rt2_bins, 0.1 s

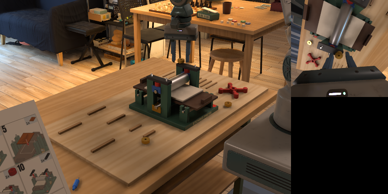R 535 -82 176, -1 0 -100, 88 47 -1, 38. Base. Camera -227 935 615, 61 -67 -42, -74 -67 -2

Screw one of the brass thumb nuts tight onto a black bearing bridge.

0 128 128 128 129 129 171 167 128 128 128
